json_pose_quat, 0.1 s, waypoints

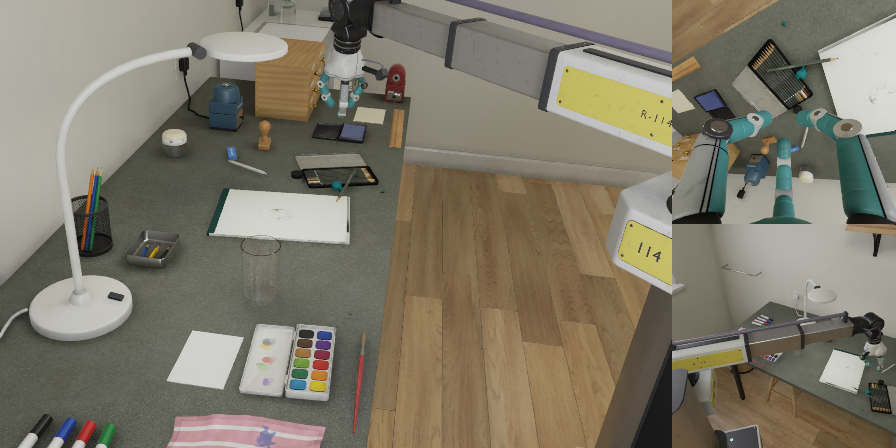R 27 -871 215, -14 -22 -97, 99 -9 -13, 33, tips 0 -25 146, 21 12 146, -21 12 146. Camera 974 303 752, -55 -68 -49, -80 60 6
{"arm": {"position": [0.027, -0.871, 0.215], "rotation": [0.031, 0.729, 0.672, -0.127], "gripper": 0.033, "thumb": [0.000, -0.025, 0.146], "index": [0.021, 0.012, 0.146], "middle": [-0.021, 0.012, 0.146]}}

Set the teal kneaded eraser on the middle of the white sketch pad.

{"arm": {"position": [0.027, -0.870, 0.166], "rotation": [0.030, 0.728, 0.673, -0.127], "thumb": [0.000, -0.024, 0.146], "index": [0.022, 0.013, 0.146], "middle": [-0.022, 0.012, 0.146]}}
